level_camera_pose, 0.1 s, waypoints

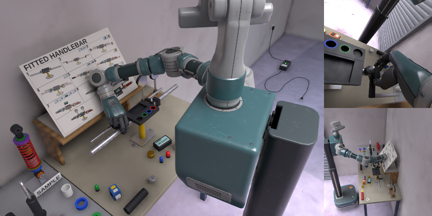R -199 760 838, 3 100 -7, 54 -7 -84, 28, tips 7 23 124, 24 67 126, 5 64 124, -10 43 56, -22 42 51. Base. Camera 924, -2 62 78, 100 3 0
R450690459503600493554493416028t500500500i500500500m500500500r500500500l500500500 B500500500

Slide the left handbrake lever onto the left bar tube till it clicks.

R450690460504600493554492416030i500501500m500503500r500499500
